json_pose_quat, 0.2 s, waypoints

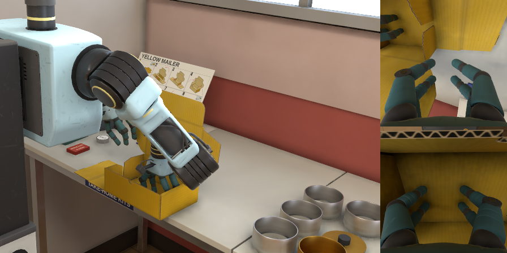R 391 -56 797, 0 0 -100, 1 100 0, 59, tips 19 -38 131, 19 37 131, -19 37 131, -19 -37 131. L 459 169 897, 26 -34 -90, 11 94 -33, 29, tips 19 22 131, 19 -23 131, -19 -23 131, -19 22 131. Base. Camera -592 -978 1520, 72 60 -35, 65 -76 6
{"right": {"position": [0.391, -0.056, 0.797], "rotation": [0.000, 0.006, 1.000, 0.001], "gripper": 0.059, "thumb": [0.019, -0.038, 0.131], "index": [0.019, 0.037, 0.131], "middle": [-0.019, 0.037, 0.131], "ring": [-0.019, -0.037, 0.131]}, "left": {"position": [0.459, 0.169, 0.897], "rotation": [0.136, 0.030, 0.975, -0.171], "gripper": 0.029, "thumb": [0.019, 0.022, 0.131], "index": [0.019, -0.023, 0.131], "middle": [-0.019, -0.023, 0.131], "ring": [-0.019, 0.022, 0.131]}, "base": [0.000, 0.000, 0.000]}

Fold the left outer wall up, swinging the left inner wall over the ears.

{"right": {"position": [0.391, -0.058, 0.786], "rotation": [-0.001, 0.007, 1.000, 0.000], "gripper": 0.058, "thumb": [0.019, -0.037, 0.131], "index": [0.019, 0.038, 0.131]}, "left": {"position": [0.410, 0.186, 0.891], "rotation": [0.035, 0.014, 0.986, -0.161], "gripper": 0.028, "middle": [-0.019, -0.022, 0.131]}}
